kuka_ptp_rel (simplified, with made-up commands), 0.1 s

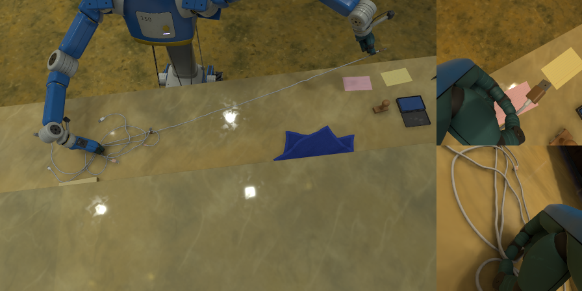R joints 53 42 -35 54 94 -80 -73, 659 -235 -5, 0 0 -100, 14 99 0, 0, tips 18 35 106, 20 49 107, 6 45 63. L joints 58 118 -92 52 112 -64 149, 240 916 211, 55 51 -66, 75 3 66, 0, tips 18 -36 106, 20 -49 107, 7 -45 63. Torso joints 527. Base. Camera 1065 407 1226, -36 -7 -93, -9 100 -5

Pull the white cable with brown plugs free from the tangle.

L: PTP_REL {A1 -0.71, A2 -1.10, A3 -0.93, A4 -2.83, A5 0.16, A6 2.03, A7 0.33}
L: GRIP(0.6)
